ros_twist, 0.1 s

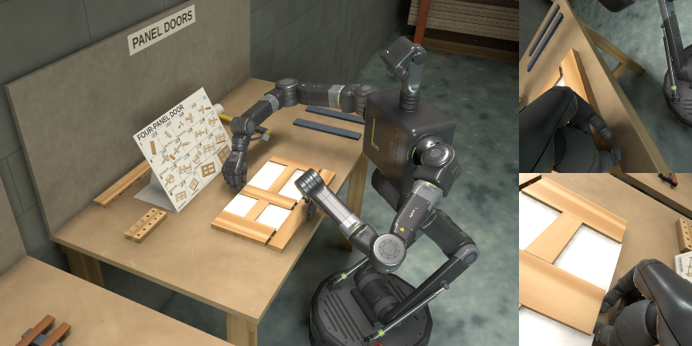R 529 -177 17, -14 17 -98, 75 66 1, 3, tips 12 33 124, 16 59 126, 6 43 75, -10 40 66, -21 39 60. L 346 26 16, 14 -16 -98, 74 67 0, 3, tips 16 -34 124, 15 -61 125, 6 -43 75, -10 -40 66, -21 -39 60. Base. Camera 967 1236 1100, -28 -78 -57, -94 33 1

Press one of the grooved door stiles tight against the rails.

right_twist: {linear: {x: 0.000, y: 0.000, z: 0.000}, angular: {x: 0.00, y: 0.00, z: 0.00}}
right_gripper: {position: 0.007}
right_thumb: {thumb_x: 0.014, thumb_y: -0.003, thumb_z: -0.002}
right_index: {index_x: 0.000, index_y: 0.000, index_z: 0.000}
right_middle: {middle_x: 0.000, middle_y: 0.000, middle_z: 0.000}
right_ring: {ring_x: 0.000, ring_y: 0.000, ring_z: 0.000}
right_little: {little_x: 0.000, little_y: 0.000, little_z: 0.000}
left_twist: {linear: {x: 0.000, y: 0.000, z: 0.000}, angular: {x: 0.00, y: 0.00, z: 0.00}}
left_gripper: {position: 0.000}
left_thumb: {thumb_x: 0.029, thumb_y: -0.042, thumb_z: -0.008}
left_index: {index_x: 0.019, index_y: 0.053, index_z: -0.009}
left_middle: {middle_x: 0.001, middle_y: -0.001, middle_z: -0.020}
left_ring: {ring_x: -0.002, ring_y: 0.000, ring_z: -0.023}
left_little: {little_x: 0.003, little_y: 0.000, little_z: -0.021}
cmd_vel: {linear: {x: 0.000, y: 0.000}, angular: {z: 0.00}}
